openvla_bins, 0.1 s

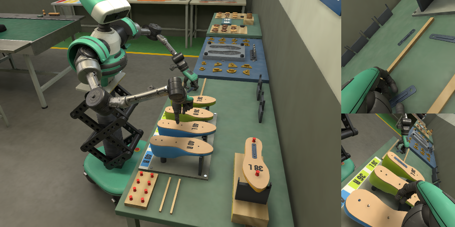R 40 11 1097, 5 82 56, 27 -55 79, 58, tips 15 10 124, 24 83 125, 6 83 125, -10 40 66, -21 39 60. L 131 -152 1651, 2 83 56, -85 -28 45, 12, tips 17 -28 106, 17 -66 108, 6 -44 74, -10 -40 66, -22 -39 60. Base. Camera 802, -3 -83 -56

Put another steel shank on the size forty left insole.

128 128 128 128 128 128 154 128 128 128 128 128 128 128 128 128 128 128 128 128 128 128 128 128 128 128 128 128 32 128 128 128 128 128 128 128 128 128 128 128 128 128 128 128 128 128 128
